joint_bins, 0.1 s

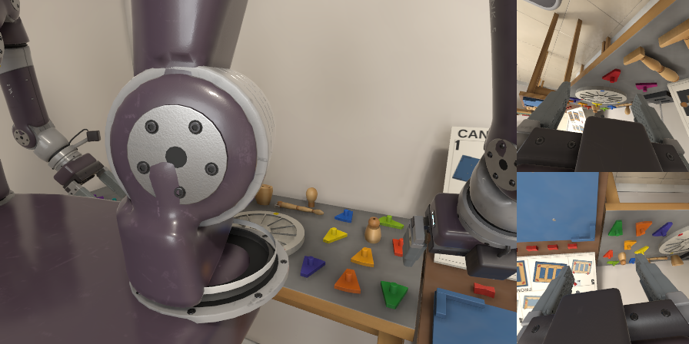R joints 75 5 40 122 85 40 19, 270 -411 159, 65 6 -76, -10 100 -1, 94. L joints 40 48 -2 123 60 46 11, 381 274 108, 24 -61 -76, 95 31 5, 94. Torso joints 697. Base. Camera -139 -314 383, 89 36 -29, 37 -93 -2

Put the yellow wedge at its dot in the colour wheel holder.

128 128 128 128 128 128 128 255 125 127 128 128 128 127 125 255 128 128 128 128
